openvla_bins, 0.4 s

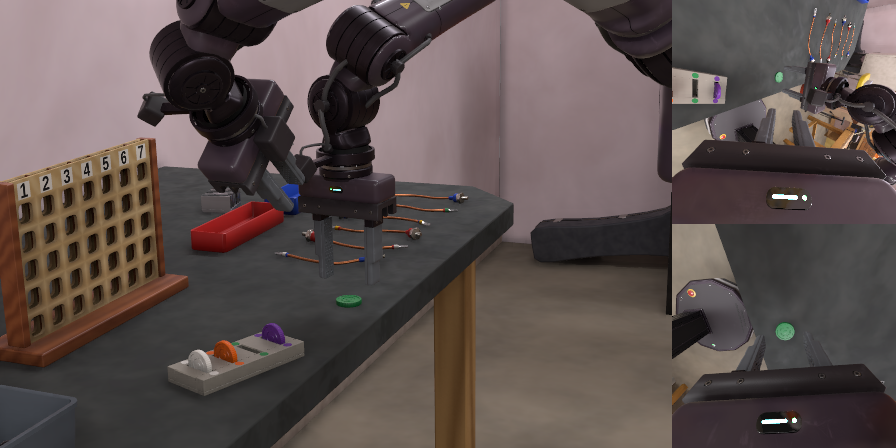R 16 57 1344, 3 97 26, -86 -10 51, 54. L -53 -38 1178, 39 52 76, 35 -85 41, 24. Camera 439, -3 -97 -25

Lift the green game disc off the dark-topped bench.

128 147 133 128 128 129 108 128 128 128 128 128 128 55
